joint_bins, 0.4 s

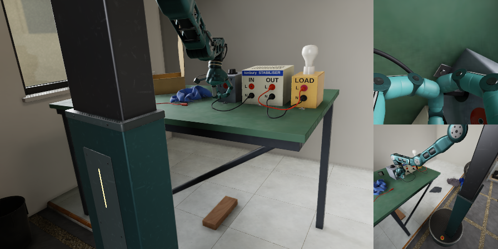R joints -22 47 48 5 -110 17, 603 207 36, 40 5 -91, 91 10 40, 0, tips 0 -5 132, 8 5 139, -8 5 139. Torso joints 745. Base. Camera -435 -523 305, 70 65 -30, 66 -74 -8

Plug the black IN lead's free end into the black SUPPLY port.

127 118 149 129 117 130 20 128 130 127 126 127 125 130 127 126 128 128 128 128
